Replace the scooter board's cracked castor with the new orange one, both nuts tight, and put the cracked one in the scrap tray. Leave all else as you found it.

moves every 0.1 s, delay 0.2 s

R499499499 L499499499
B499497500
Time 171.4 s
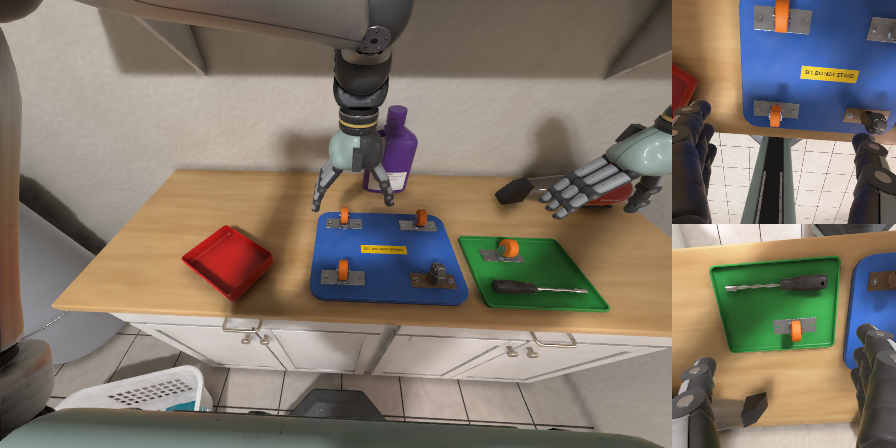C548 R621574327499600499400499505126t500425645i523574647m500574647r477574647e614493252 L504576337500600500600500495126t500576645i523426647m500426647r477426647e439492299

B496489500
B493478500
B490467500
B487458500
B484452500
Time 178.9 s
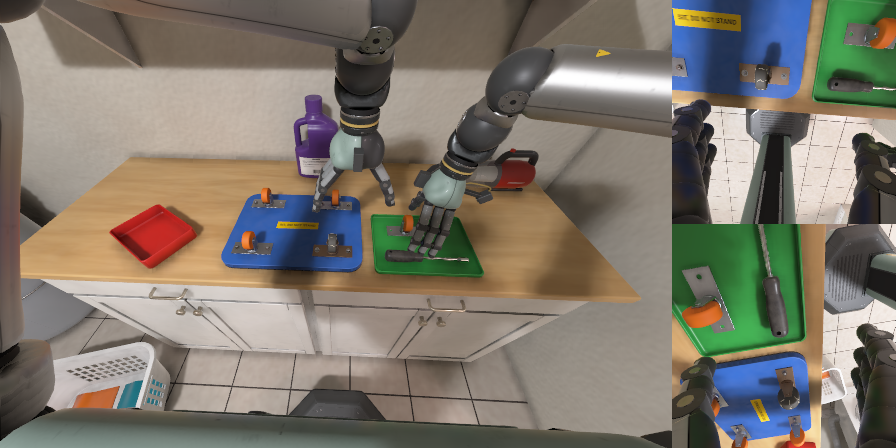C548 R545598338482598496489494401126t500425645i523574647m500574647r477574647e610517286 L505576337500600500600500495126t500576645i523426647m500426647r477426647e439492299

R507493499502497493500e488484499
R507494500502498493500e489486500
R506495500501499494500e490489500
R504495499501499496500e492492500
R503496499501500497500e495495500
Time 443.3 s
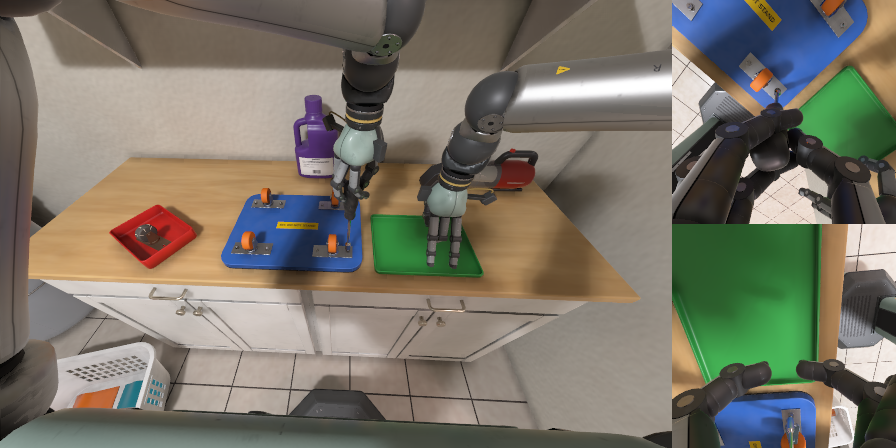C548 R554606339499600499495499400020t500480629i523602629m500518631r477599632e603509287 L506576344498600504573498569024t500510645i523507641m500469646r477510641e445491297

L494499500500446501500e506501500
L494499499500446501500e505502501
L494499498500446500500e501501500
L494499497500445500500e498500500
L494499496500446500500e497501502
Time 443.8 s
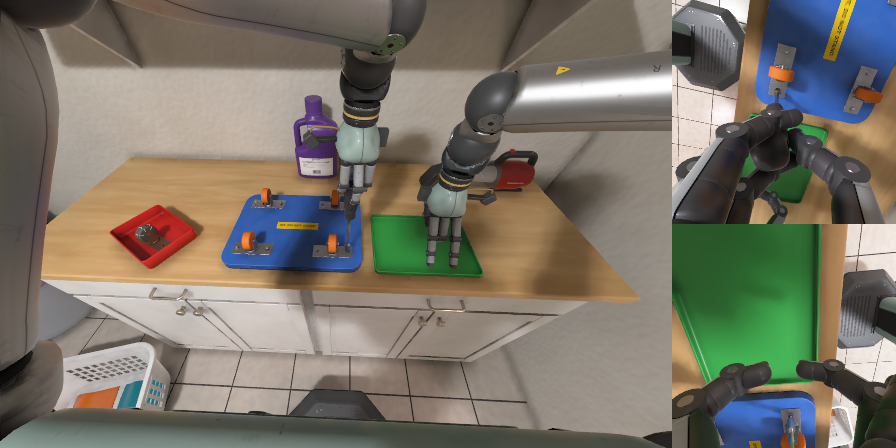C548 R554606339499600499495499400020t500480629i523602629m500518631r477599632e603509287 L504576345494600500479499598024t500510645i523507641m500469646r477510641e448492298

L495499495500446500500e495502503
L496499494500445500500e494502502
L497499494500446500500e492503503
L498499494500446500500e491503504
L499499494500444500500e491502503
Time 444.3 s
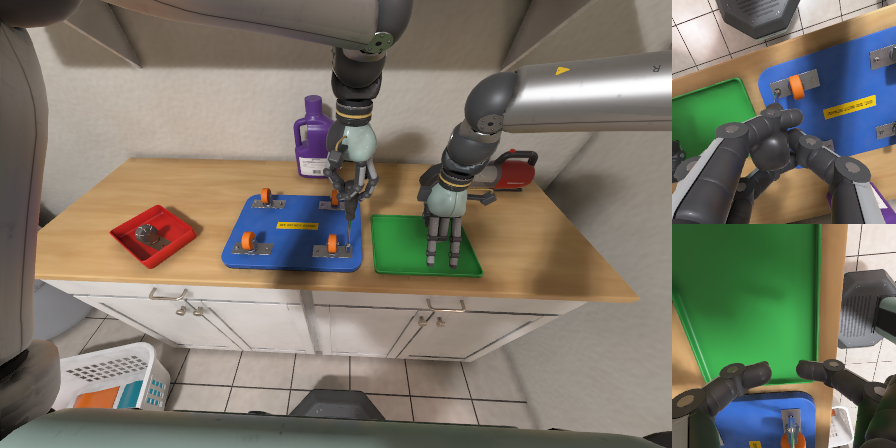C548 R554606339499600499495499400020t500480629i523602629m500518631r477599632e603509287 L502576344497600495405498533024t500510645i523507641m500469646r477510641e445492299

L500499494500445500500e490503503
L501499495500450499500e491502502
L501499496500468499500
L499499498500488500500
hold
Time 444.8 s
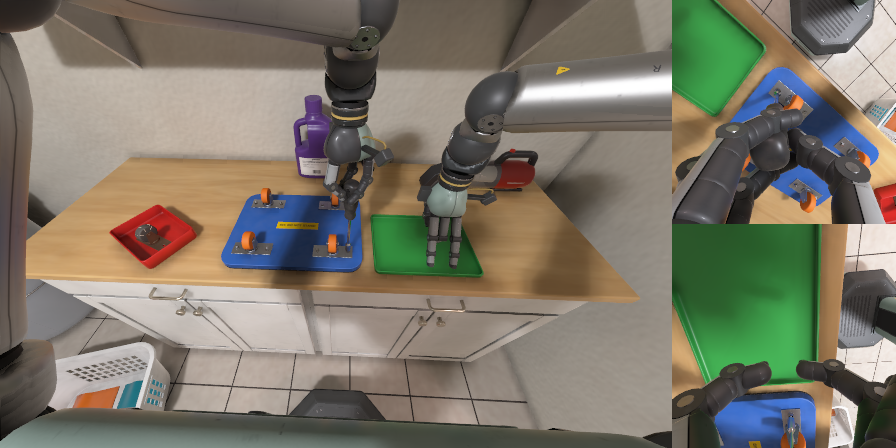C548 R554606339499600499495499400020t500480629i523602629m500518631r477599632e603509287 L502576341502600495421498438024t500510645i523507641m500469646r477510641e439493300

L499499499
hold
L499499499501505500500
L499499499501509500500
hold
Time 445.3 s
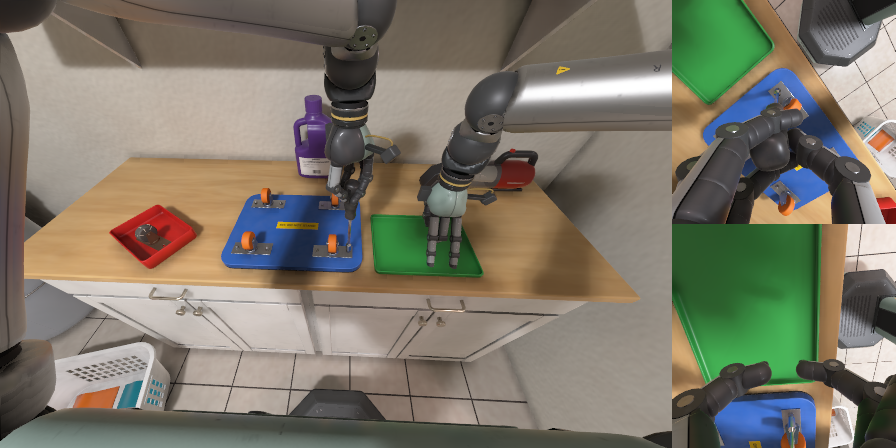C548 R554606339499600499495499400020t500480629i523602629m500518631r477599632e603509287 L502576341502600495428498430024t500510645i523507641m500469646r477510641e439493300

L499500499500502500500
hold
L499501498
L499503498
L498504499500502500500
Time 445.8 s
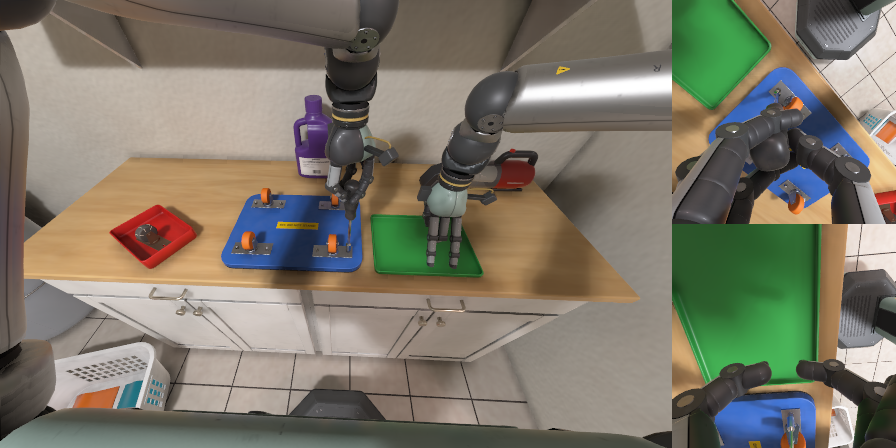C548 R554606339499600499495499400020t500480629i523602629m500518631r477599632e603509287 L502576341501600495423498437024t500510645i523507641m500469646r477510641e439493299

L498503500500511500500
L498503501500523500500
L498503502500538500500e511493492
L497503503500550500500
L498503504500556500500
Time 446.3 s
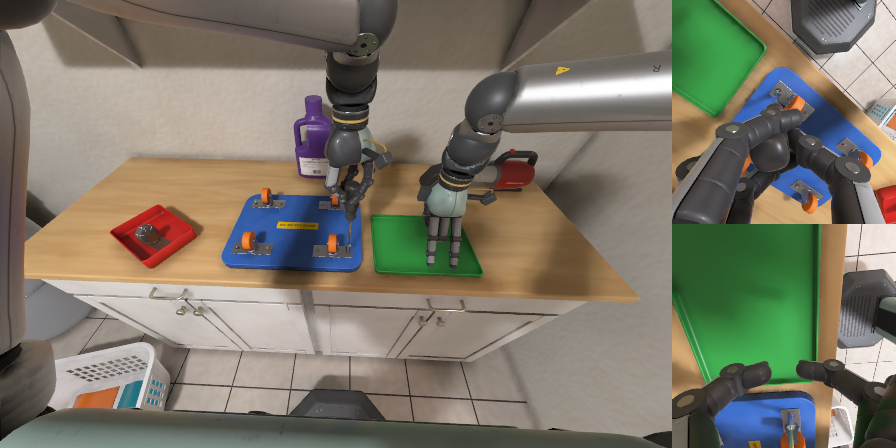C548 R554606340499600499495499400020t500480629i523602629m500518631r477599632e603509288 L502577342501600495413499451024t500510645i523507641m500468646r477510641e440492299

L499503504500556500500
L500503504500557501500e520490486
L501503503500556501500e520491486
L502503502501556500500e514496492
L503503502501557500500e508500498
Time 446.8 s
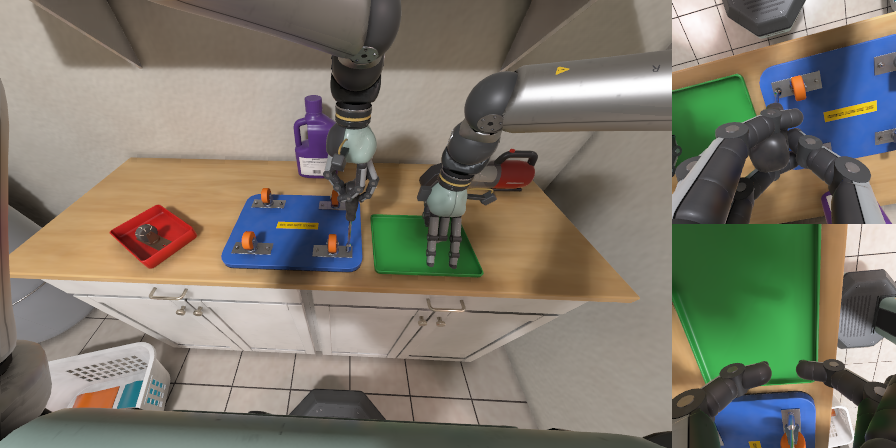C548 R554606340499600499495499400020t500480629i523602629m500518631r477599632e603509288 L502577344497600496411499546024t500510645i523507641m500468646r477510641e448487292

L503503501500558500500e506502501
L503503500500557500500e504502502
L504503498501556500500e501501501
L504503497501556500500e501500500
L503503497501557500500e499500501
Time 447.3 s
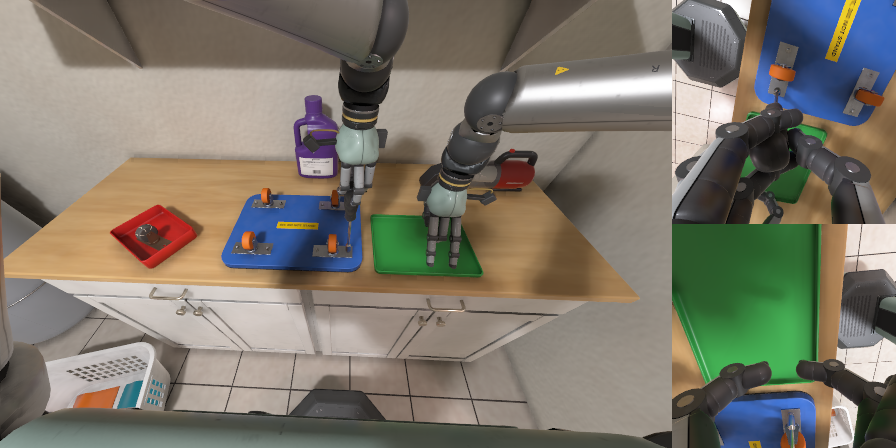C548 R554606340499600499495499400020t500480629i523602629m500518631r477599632e603509288 L504577346496600501496499600024t500510645i523507641m500468646r477510641e451485289

L502503496500558500500e498499500
L501503495500557500500e497499499
L501503495501556500500e494500501
L500503494501556500500e491501504
L499503493500557500500e492501503
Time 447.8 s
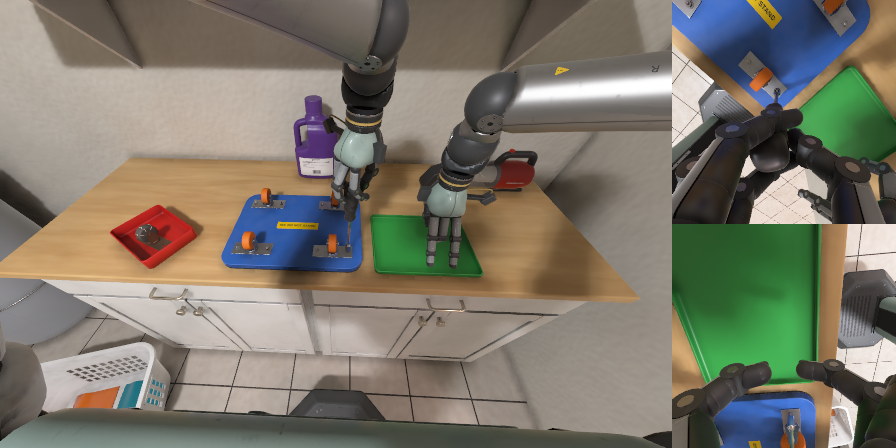C548 R554606340499600499495499400020t500480629i523602629m500518631r477599632e603509288 L506577344499600504585499553024t500510645i523507641m500468646r477510641e450484288

L498503494500557500500e492500502
L497503494500557500500e492501503
L496503494500557500500e494500501
L495503495499556500500e495501501
L494503496499557500500
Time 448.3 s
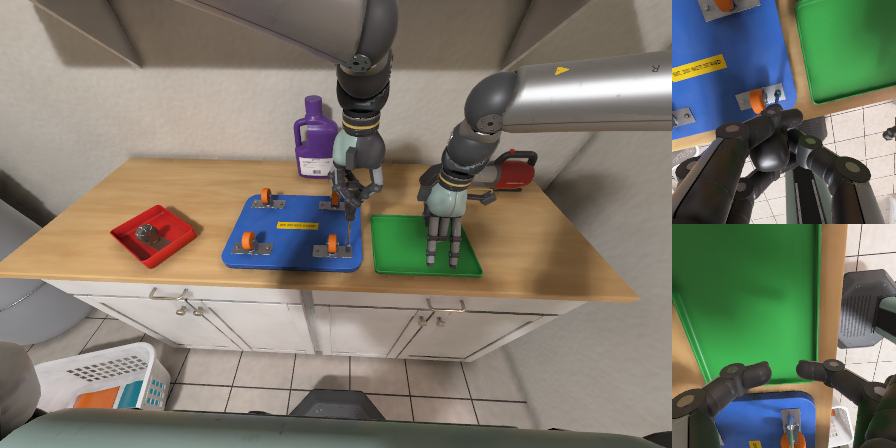C548 R554606340499600499495499400020t500480629i523602629m500518631r477599632e603509288 L507577342503600504588499453024t500510645i523507641m500468646r477510641e446483288

L494503497500552500500
L496501497500528500500
L498499498499502500500
L499497499
L499496500500495499500
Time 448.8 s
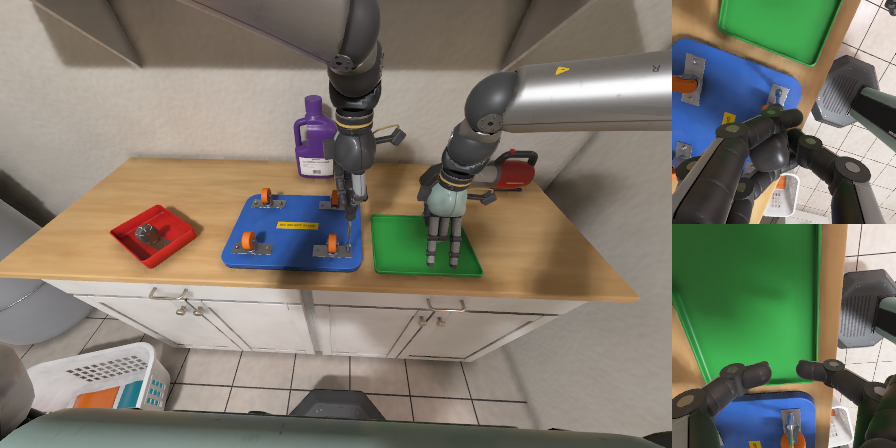C548 R554606340499600499495499400020t500480629i523602629m500518631r477599632e603509288 L505577340505600500521499402024t500510645i523507641m500468646r477510641e445481285

L500496500500483499500
L501497499500467500500
L503499500500455500500
L503499501500448500500
L502499503500446500500
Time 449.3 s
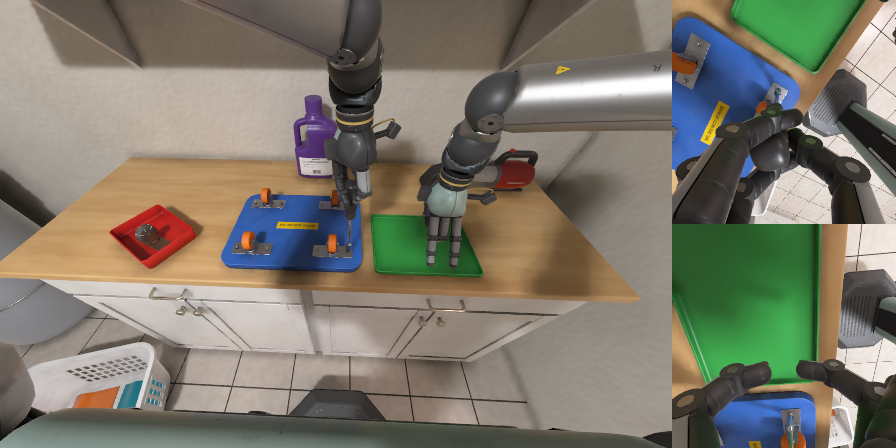C548 R554606339499600499495499400020t500480629i523602629m500518631r477599632e603509287 L505576340505600500548498412024t500510645i523507641m500469646r477510641e444482286

L501499504500446500500
L500499503500446501500
L500499503500445501500
L499500503501446500500
L497500503501446500500
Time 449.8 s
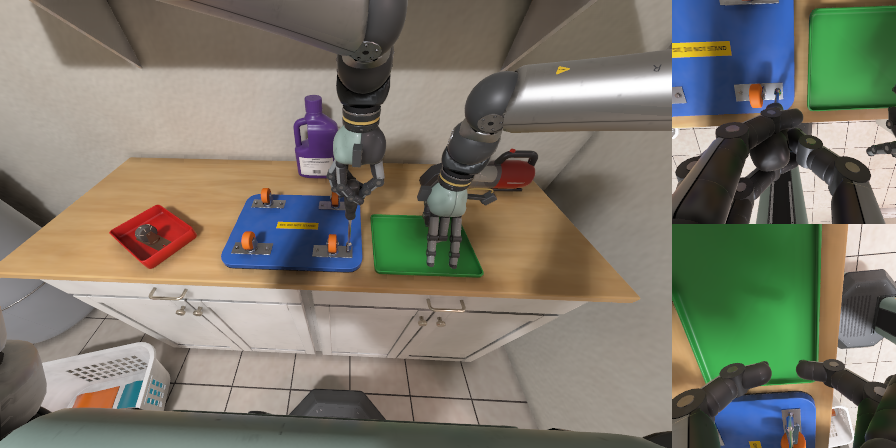C548 R554606340499600499495499400020t500480629i523602629m500518631r477599632e603509287 L507576343502600504600498493024t500510645i523507641m500469646r477510641e444487293

L496499503500446500500e507509508
L496499503500446500500e508507506
L495499501500445500500e507506505
L495499500500446500500e506504503
L494499500500446500500e505502501
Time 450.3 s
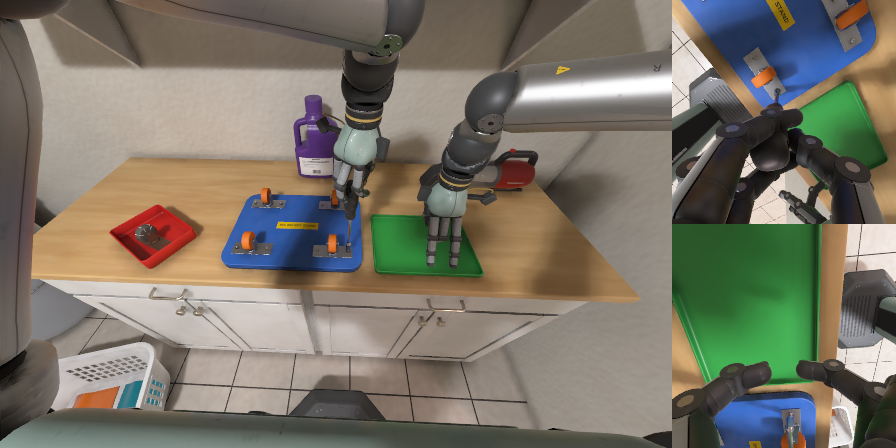C548 R554606339499600499495499400020t500480629i523602629m500518631r477599632e603509287 L506576345497600504557498582024t500510645i523507641m500469646r477510641e446492298

L494499499500445500500e504500500
L494499498500446500500e502500500
L494499497500445500500e499501501
L494499496500446500500e497502502
L495499495500446500500e495502503
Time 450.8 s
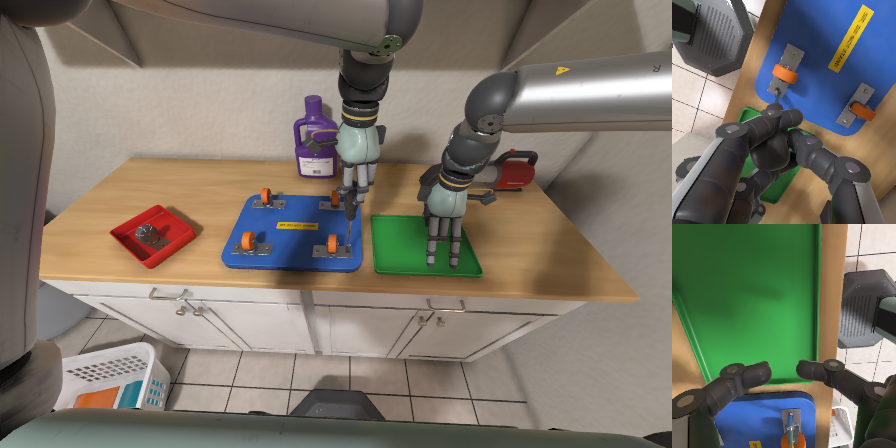C548 R554606339499600499495499400020t500480629i523602629m500518631r477599632e603509287 L503576345495600499460498591024t500510645i523507641m500469646r477510641e447492298

L496499494500445500500e493503503
L497499494500445500500e493502503
L498499494500445500500e492501501
L499499494500446500500e491503503
L500499494500445499500e490503503
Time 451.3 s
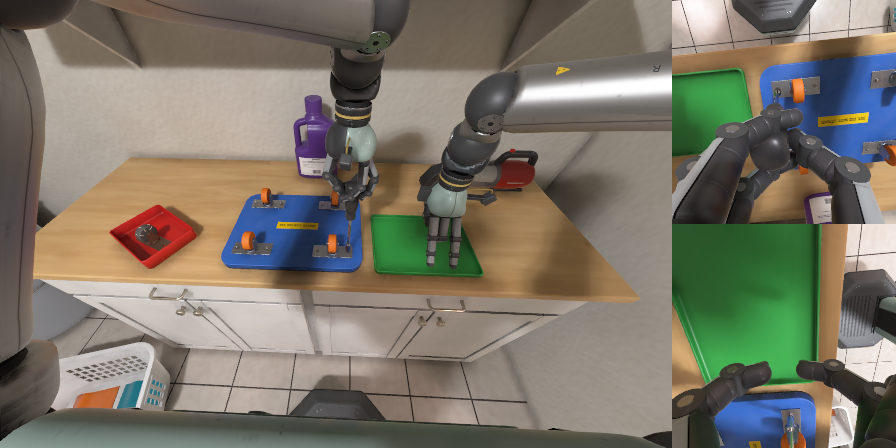C548 R554606339499600499495499400020t500480629i523602629m500518631r477599632e603509287 L502576343498600496401498513024t500510645i523507641m500469646r477510641e443493299

L501499494500449499500e492503503
L501499496500468500500e497502502
L499499498
hold
hold
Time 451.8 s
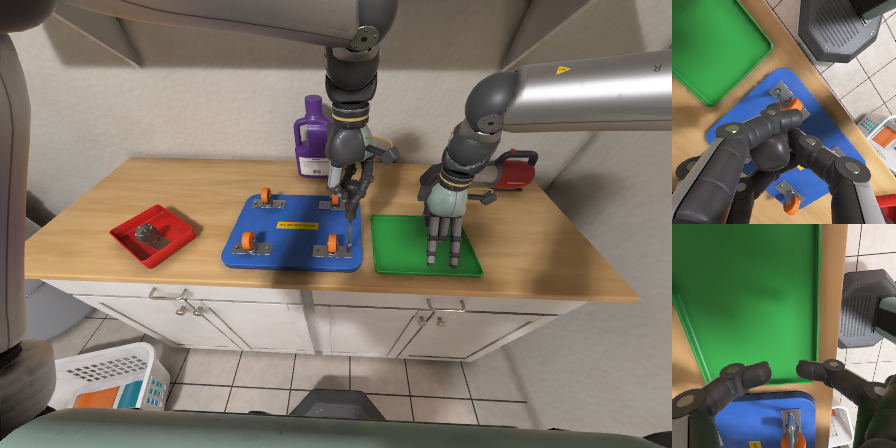C548 R554606339499600499495499400020t500480629i523602629m500518631r477599632e603509287 L502576341502600496427498431024t500510645i523507641m500469646r477510641e439493300

L499500499
L499501498
L499504498
L498505499500501499500
L498503500500511499500
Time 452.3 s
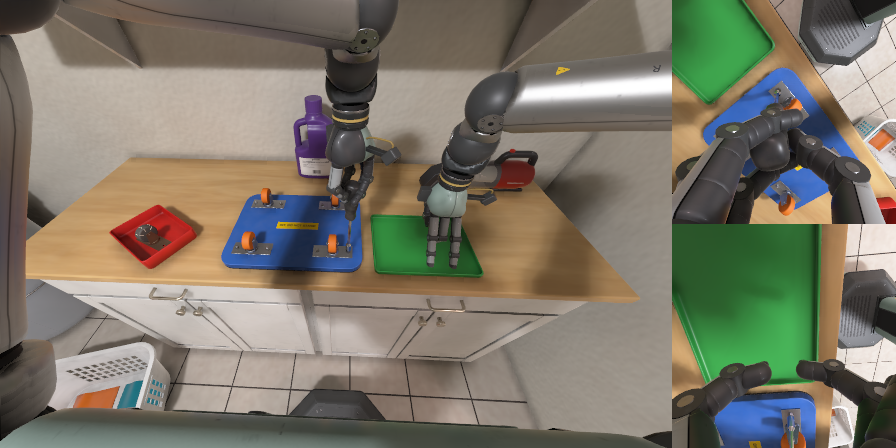C548 R554606339499600499495499400020t500480629i523602629m500518631r477599632e603509287 L502577341502600495428498430024t500510645i523507641m500469646r477510641e439493300

L497503501500523500500
L497503502500537501500
L498503503500549501500e517491490
L499503503500553500500
L499503503500554500500
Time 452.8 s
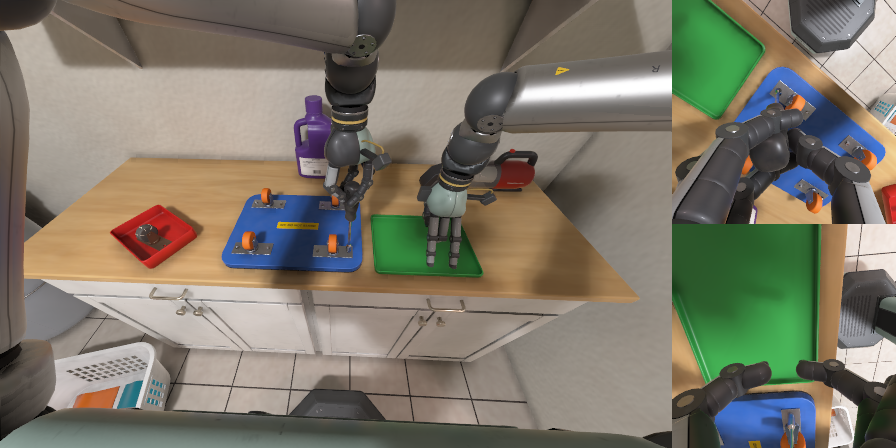C548 R554606340499600499495499400020t500480629i523602629m500518631r477599632e603509288 L502577342501600495410499457024t500510645i523507641m500468646r477510641e440492299

L499503504500555501500e519491487
L500503504500555501500e520491486
L502503502500554500500
L502503502500555500500e511499495
L502503501500554501500e508502500
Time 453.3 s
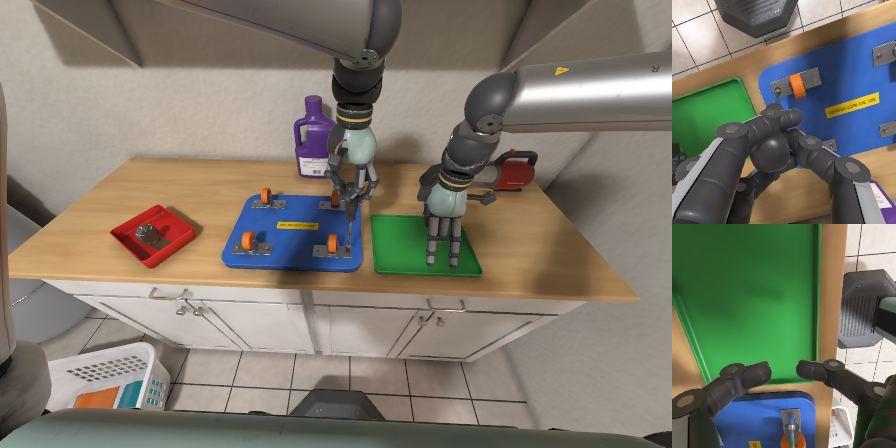C548 R554606340499600499495499400020t500480629i523602629m500518631r477599632e603509288 L502577345496600497415499552024t500510645i523507641m500468646r477510641e449486292

L503503500500554501500e505502501
L504503499500556500500e503501501
L504503498500556500500e501500499
L503503497501555500500e500499499
L502503497501554500500e497500501
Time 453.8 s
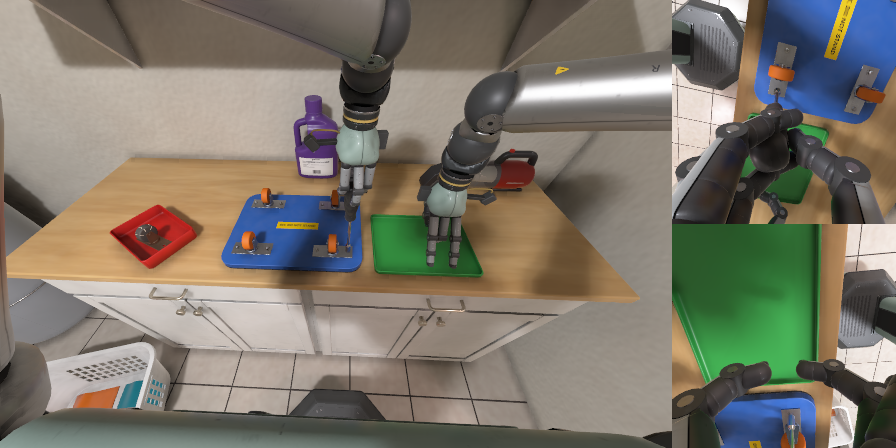C548 R554606340499600499495499400020t500480629i523602629m500518631r477599632e603509288 L504577346495600501500499600024t500510645i523507641m500468646r477510641e452485289

L502503496500555500500
L501503495500554500500e496499500
L501503494500555500500e493500502
L500503494500554500500e493500502
L499503494500556500500e492500502
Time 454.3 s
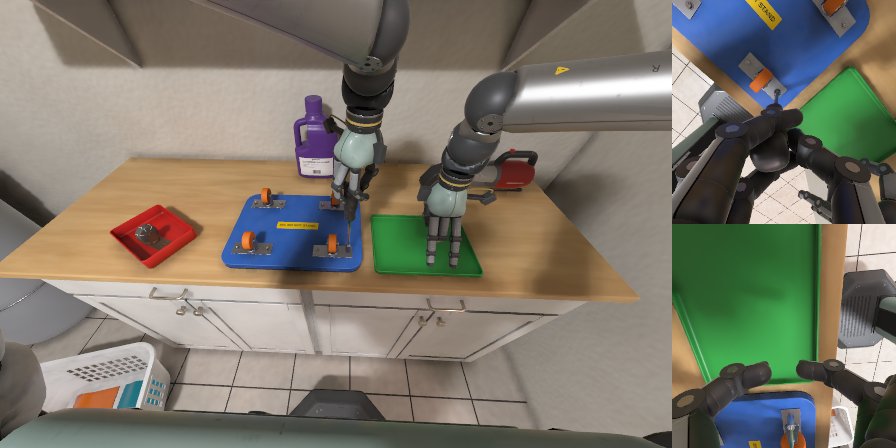C548 R554606340499600499495499400020t500480629i523602629m500518631r477599632e603509288 L506577344499600505585499553024t500510645i523507641m500468646r477510641e450484288

L499503494500551499500e491503505
L498501496e493504506
L498499498500503500500e498504505
L499498499500495500500e501502503
L500496499500495500500
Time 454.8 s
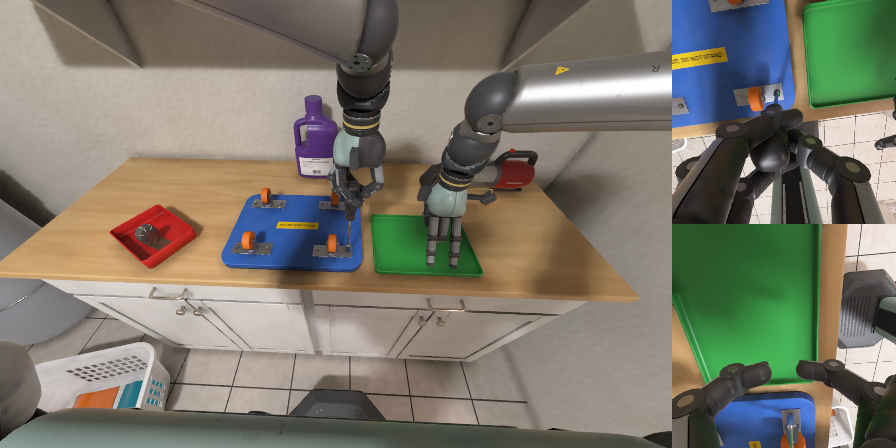C548 R554606340499600499495499400020t500480629i523602629m500518631r477599632e603509288 L507577342503600504596498472024t500510645i523507641m500468646r477510641e446483288

L499496500500483500500
L499497501500468500500
L498499503500458500500
L499499503500454500500
L498499503500453500500
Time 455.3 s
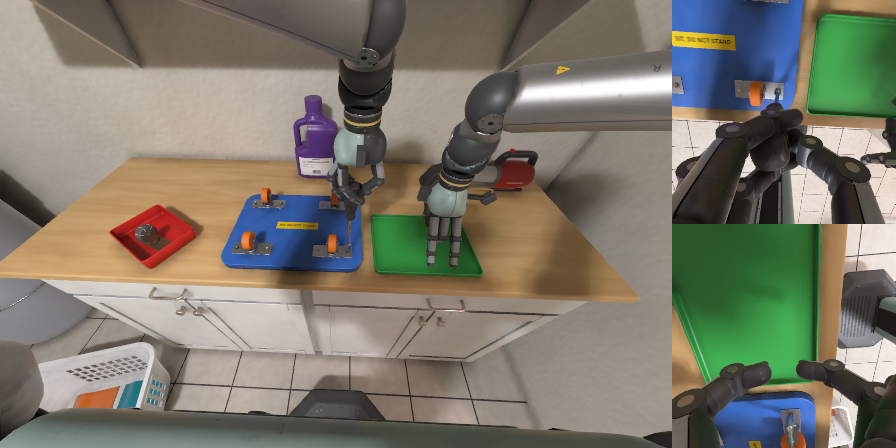C548 R554606340499600499495499400020t500480629i523602629m500518631r477599632e603509287 L507576343501600504600499501024t500510645i523507641m500469646r477510641e446484290

L497499502501453500500
L496499502501452500500
L495499501500452500500
L495499501500452500500e505507507
L495500500500452500500e504506506
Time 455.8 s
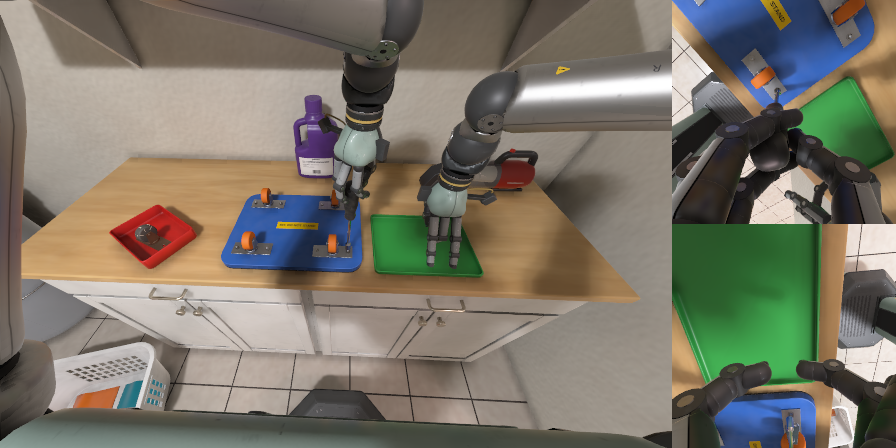C548 R554606339499600499495499400020t500480629i523602629m500518631r477599632e603509287 L506576345497600504563498578024t500510645i523507641m500469646r477510641e447490296

L494500499500452500500e503505505
L494499499500456500500e502504503
L496498499500473500500e503503502
hold
L499499498500499500500
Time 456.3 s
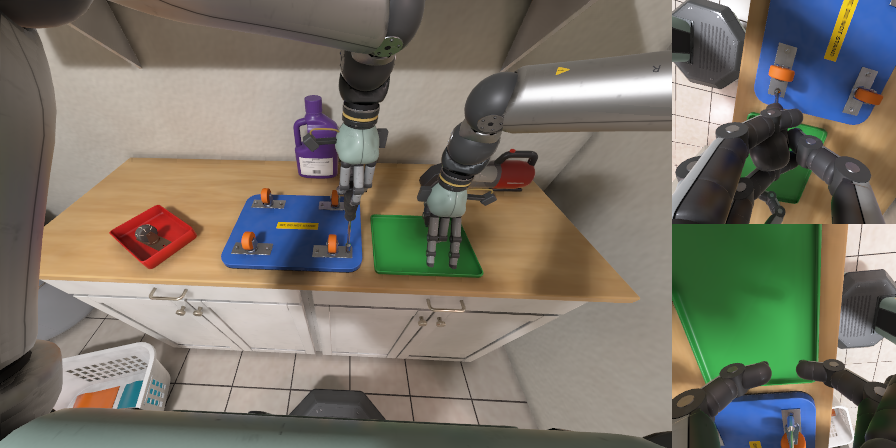C548 R554606339499600499495499400020t500480629i523602629m500518631r477599632e603509287 L504577345495600501480498598024t500510645i523507641m500469646r477510641e447492298

hold
hold
L499500498
hold
L499501499
L499501499
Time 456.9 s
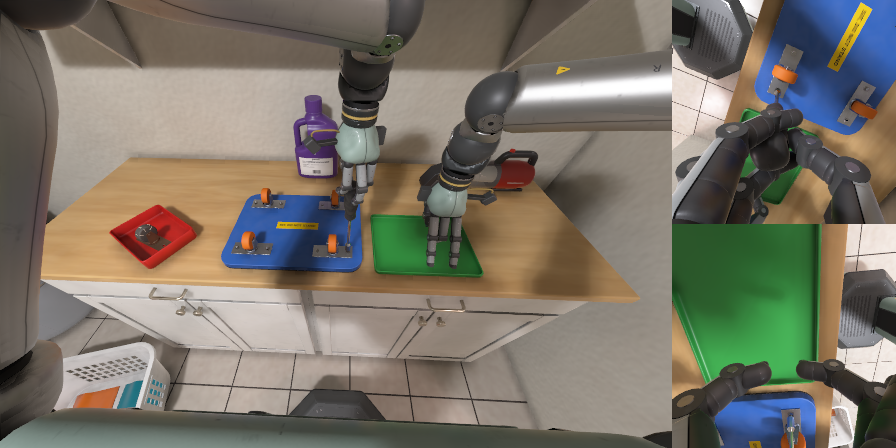C548 R554606339499600499495499400020t500480629i523602629m500518631r477599632e603509287 L503576345495600500472498596024t500510645i523507641m500469646r477510641e447493299

L499503499
L499504498500502499500
L500504498500511500500
L500504499500521500500
L502503499500527500500
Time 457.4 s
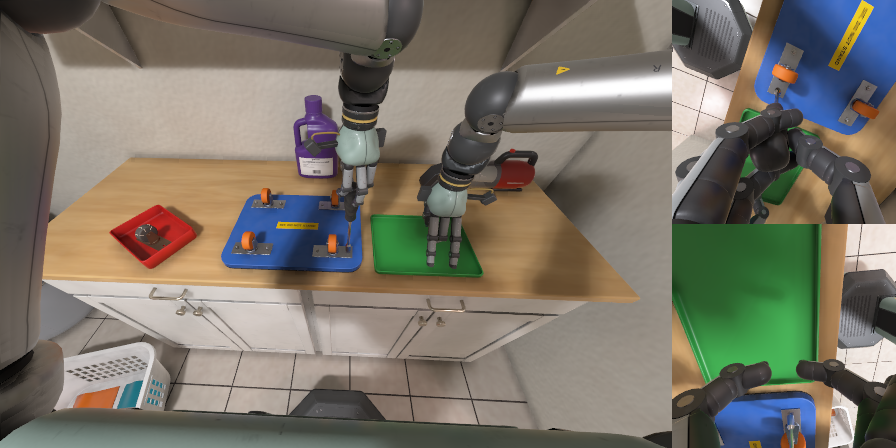C548 R554606340499600499495499400020t500480629i523602629m500518631r477599632e603509287 L504577345495600500473499596024t500510645i523507641m500469646r477510641e446493299

L501503499500531500500
L501503498500532500500
L501503498500532500500
L501503497500534500500
L502503497500535500500e504493492
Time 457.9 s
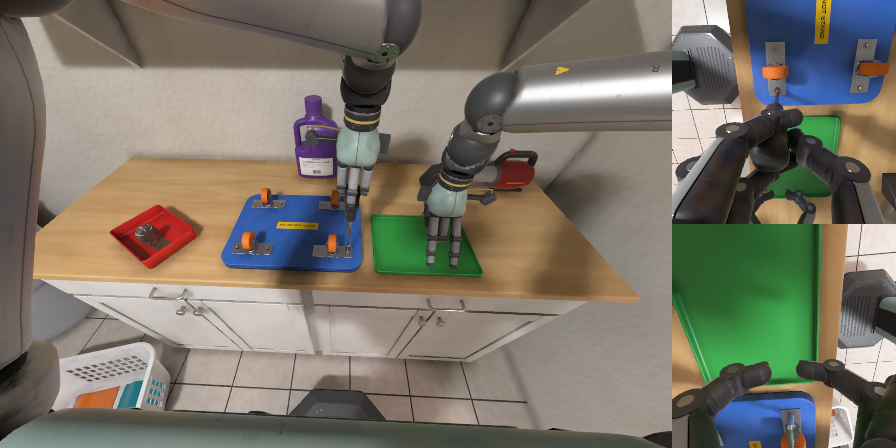C548 R554606340499600499495499400020t500480629i523602629m500518631r477599632e603509288 L505578345496600502521499598024t500510645i523507641m500468646r477510641e447491297

L501503497500536500500
L501503496501535500500
L500503496500523500500
L499503498500508500500
hold
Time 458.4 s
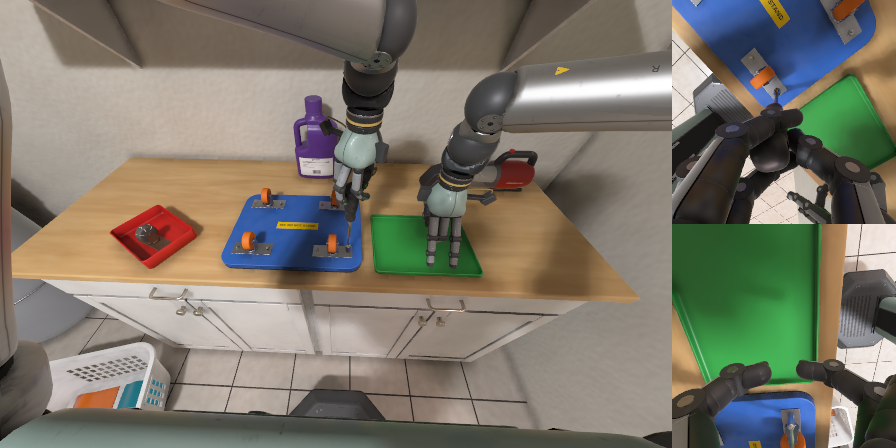C548 R554606340499600499495499400020t500480629i523602629m500518631r477599632e603509288 L507578345498600504576499565024t500510645i523507641m500468646r477510641e448487292

hold
L499503498500512500500
L499503497500523500500
L499503496500527500500
L499503496500527499500
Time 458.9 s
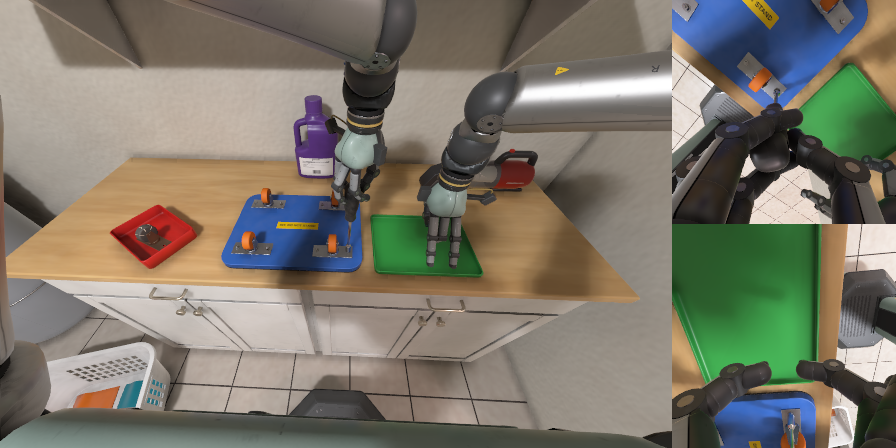C548 R554606340499600499495499400020t500480629i523602629m500518631r477599632e603509288 L507578344498600504584499555024t500510645i523507641m500468646r477510641e449486291

L499500496500527499500
L499499496500526500500
L499499496500526500500
L499499496500525500500e497501501
L499499497500516499500
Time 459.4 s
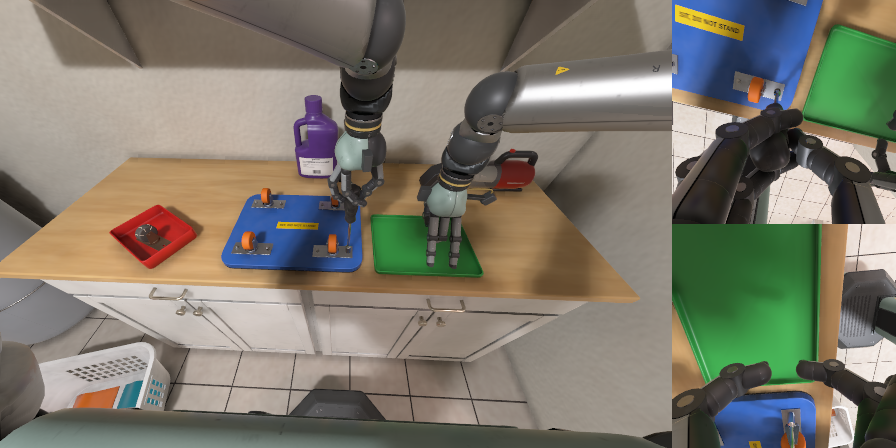C548 R554606340499600499495499400020t500480629i523602629m500518631r477599632e603509287 L507578343501600504600499508025t500511645i523507641m500468646r477510641e448484288

L499500499500507499500
hold
hold
L499499498500511500500
L498499497500519500500e500500500
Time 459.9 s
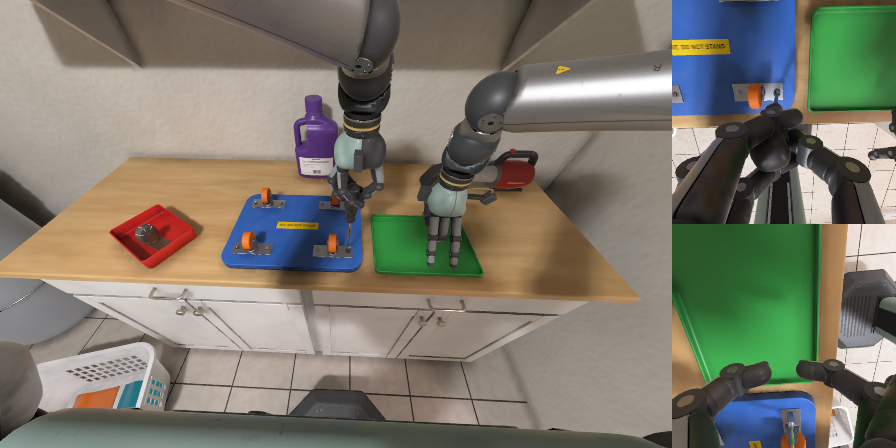C548 R554605340499600499495499400020t500480629i523602629m500518631r477599632e603509287 L507578342502600504599498485025t500511645i523507641m500468646r477510641e447483288

L498500497501515500500
L499500498501507500500
L499499499
hold
hold
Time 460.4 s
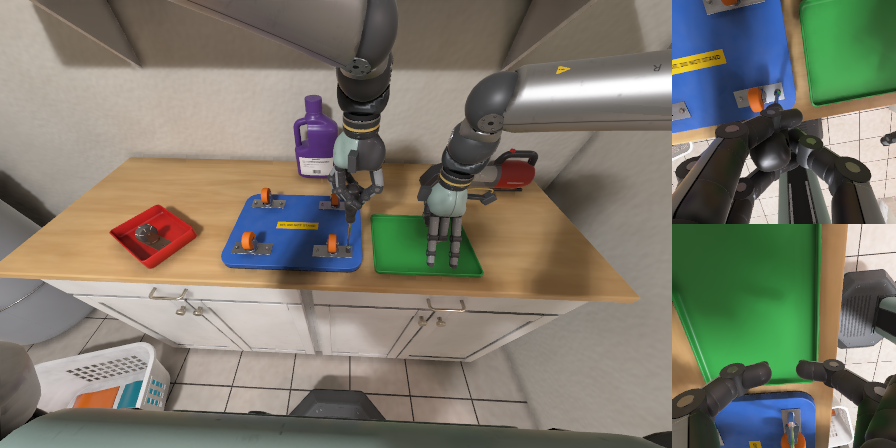C548 R554605340499600499495499400020t500480629i523602629m500518631r477599632e603509287 L507578342503600504595499468025t500511645i523506642m500468646r477510641e446483288

hold
L498499498500510500500
L498500498500517500500e498502503
L499500498500513500500
Lt500485493i500501499m500522494
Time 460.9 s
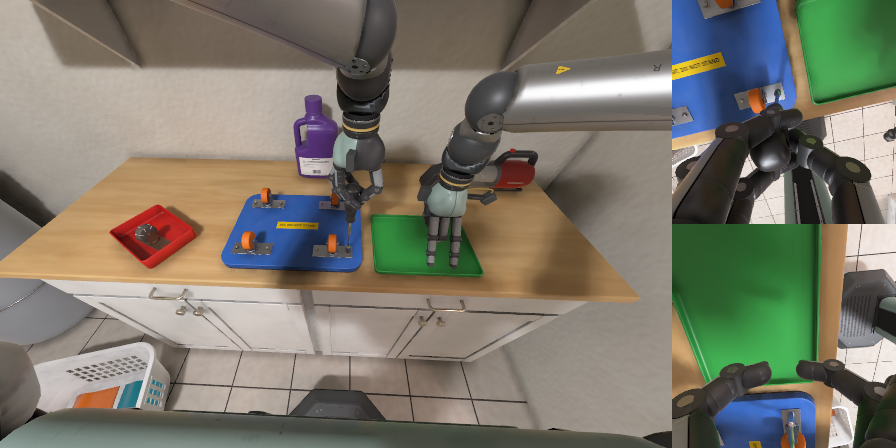C548 R554605340499600499495499400020t500480629i523602629m500518631r477599632e603509287 L507578342503600504592499460025t500511645i523506642m500468646r477510641e446483287

L499500499500504500500
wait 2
Rr500502498
Rt500494507i500496504m500506506r500499501
Rt500479515i500487509m500523515r500494504
Rt500458517i500480513m500543516r500486509
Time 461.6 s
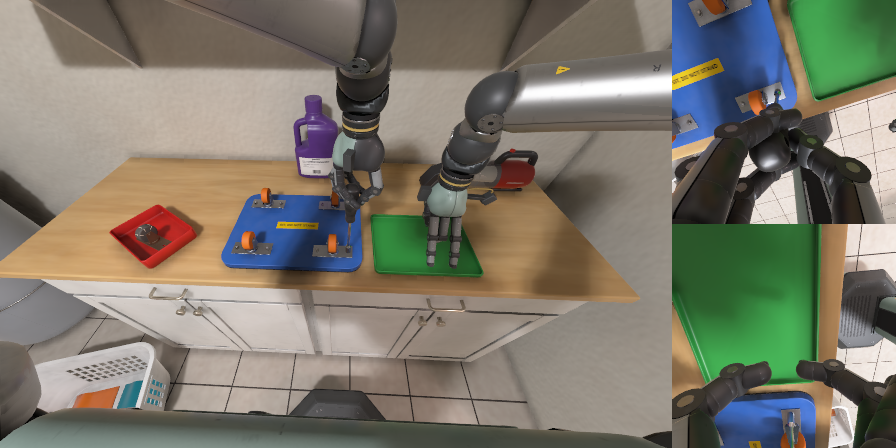C548 R554606340499600499495499400020t500480629i523602629m500518631r477599632e603509287 L507578341503600503589499455026t500511645i523506641m500468646r477511641e446483288

Rt500453510i500479513m500547509r500480512
Rt500466503i500483509m500533501r500482509
hold
Rt500491497m500506499
Rt500495498
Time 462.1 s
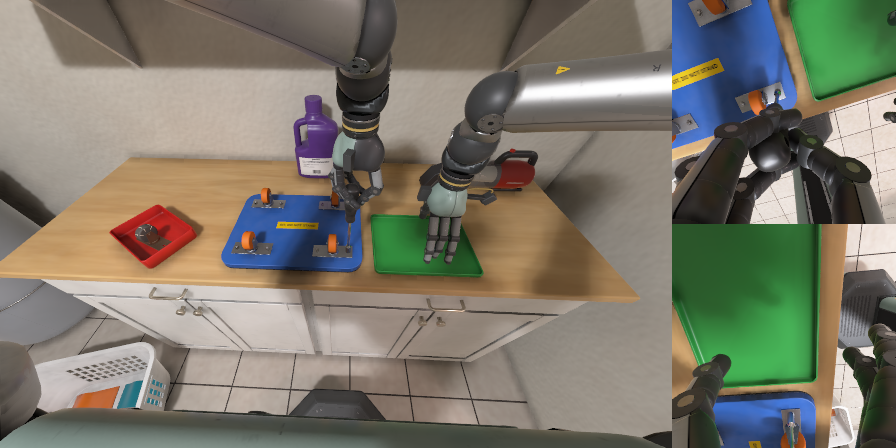C548 R554606340499600499495499400117t500434648i523580644m500568648r477580645e603509287 L507578341503600503589499455026t500511645i523506641m500468646r477511641e446483288

R499498499t500498498i500497500m500498499r500498500 L499499499500502499500
R500492498501500502500t500503499i500494500m500494500r500495500 L499499499500496499500
R500484496501500505500t500507500i500492500m500491500r500492500 L499500500500489500500
R502472493501499510500t500510500i500491500m500491500r500490500 L500500500501487500500m500526493r500498501
R504462491500499513500t500510500i500490500m500490500r500489500 L501499500501487500500
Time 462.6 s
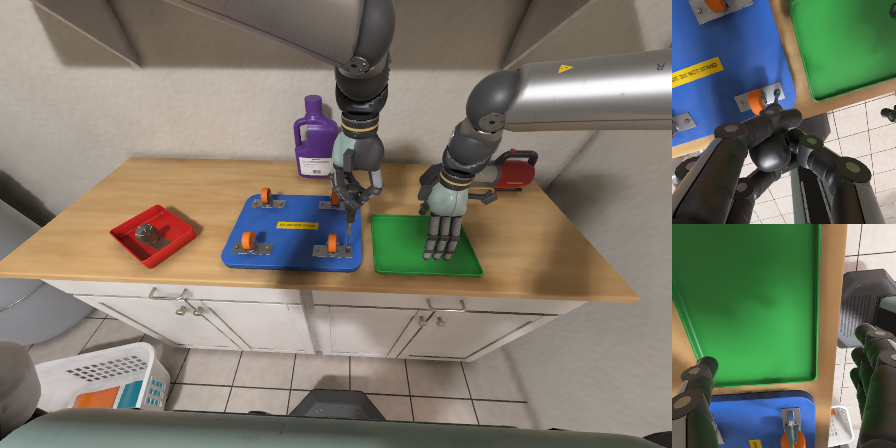C548 R554604339498600500495500400125t500427645i523571647m500570647r477572647e604508286 L507578341503600503591498459026t500511645i523506641m500468646r477510641e445483288

R505455490500500515500t500508500i500490500m500490500r500489500 L500498499500490500500m500525493r500501500
R504453490500500516500t500506500i500489500m500489500r500489500e524502470 L499496499500495500500
R503451490501500517500t500506500i500489500m500489500r500489500e522503470 L498493500500498500500
R503452490501500517500t500506500i500489500m500489500r500489500 L498489499500499500500
R504455490500500516500t500507499i500489500m500489500r500489500 L498484498
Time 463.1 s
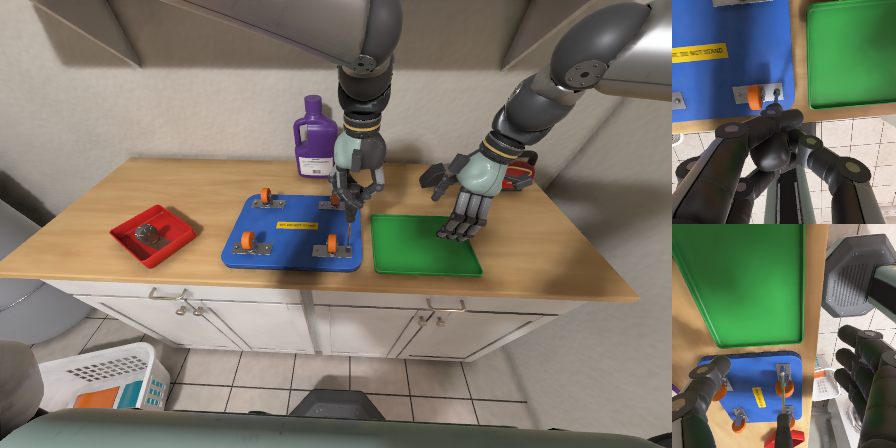C548 R556584335474597501495500400097t500440646i523556647m500555647r477555647e617509271 L507578342502600504598499478025t500511645i523507641m500468646r477510642e445484289

R503460491500500514500t500508499i500489500m500489500r500489500 L499479499500499499500
R501468494500500511500t500509499i500490500m500490500r500495500 L497470499500500496500
R500481495500499507500t500510500i500495500m500495500r500495500 L493465497500502492500
R499490497t500510500i500496500m500497500r500496500 L490471494500504484500
Rt500510500r500496500 L490481491500506477500
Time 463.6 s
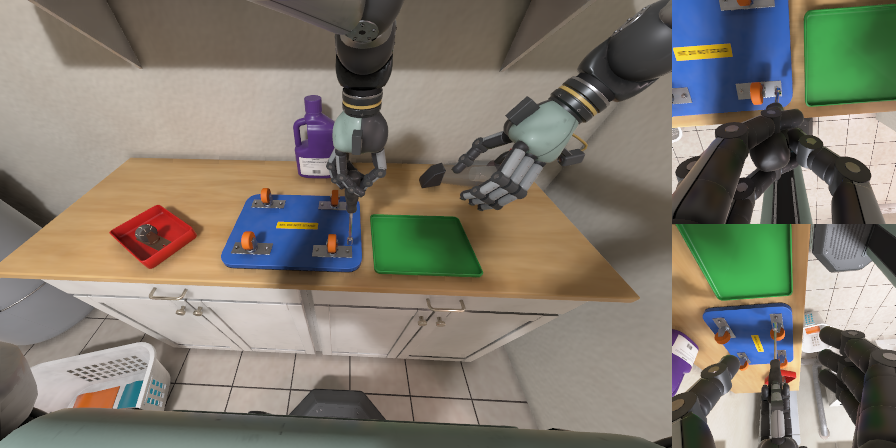C548 R557562332449586503495500400072t500449645i523539647m500539647r477540647e625513260 L506568342504600504598496479025t500511645i523507641m500468646r477510642e443481286

Rt500501500i500497500m500497500 L490490490501507473500
R497500500t500508499i500494499m500494499r500493499 L493496490502508470500
R493500499t500502500i500500499m500500499r500499500 L497503489502508469500
R486500499t500503500i500500499m500500499r500499500 L500509489502507469500e436547507
R474501500t500501500i500503500m500503500r500502500 L503514489503506471500e448549506
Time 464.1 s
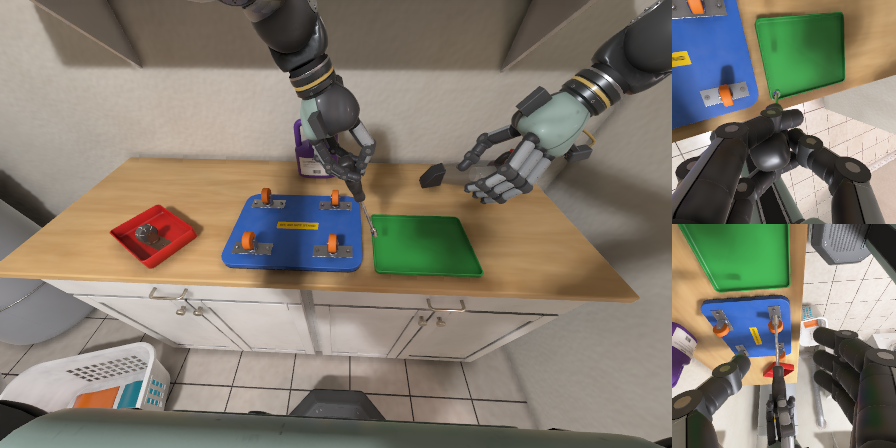C548 R557559331447584502496500400057t500459645i523534647m500534647r477535647e627513259 L504559338545589502585458469025t500511645i523507641m500468646r477510642e408488288

R463502500 L505516489504505472500e458551507
R456503500t500501500e488493517 L505514491503504477500
R453503501r500501500e486492520 L503510494502503485500
R456505500e485495521 L502505497502501493500
R460509500e485498521 L502502498501500497500
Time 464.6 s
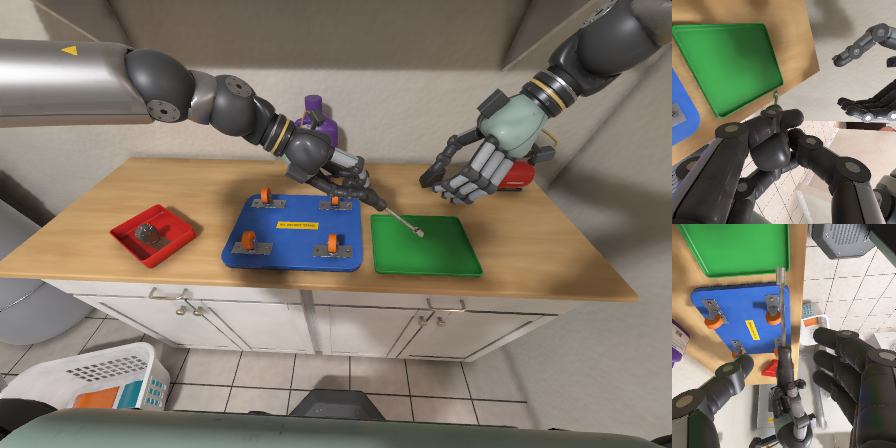C548 R542561332447585502496500400056t500462645i523535646m500535646r477535646e623511265 L507565333583556499551425458025t500511645i523507641m500468646r477510642e382513291

R468516500500501501500
R474522500
R481523500
R486519500
R491513499
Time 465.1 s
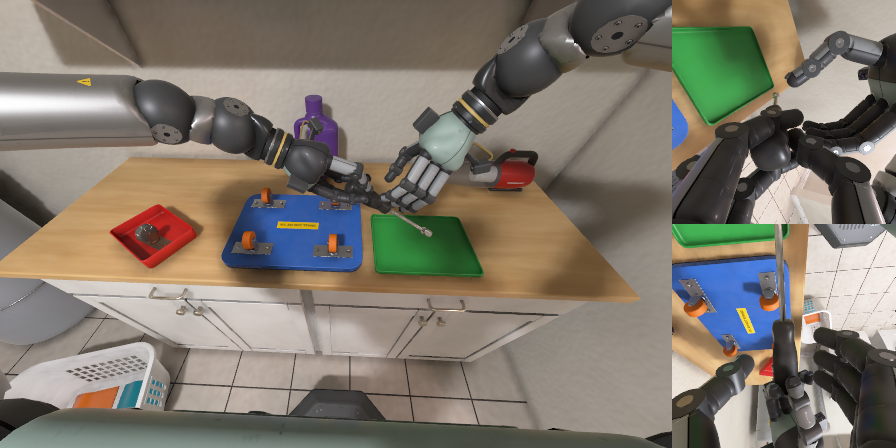C548 R522568333447585502495500400055t500462645i523536646m500536646r477535646e616511275 L508566332586550499545422456025t500511645i523507641m500468646r477510642e380516292

R495507498t500502500i500499500m500499500r500499500
Rt500505500i500495500m500495500r500495500
hold
Rt500505500i500495500m500495500r500495500
Rt500505500i500496500m500495500r500495500
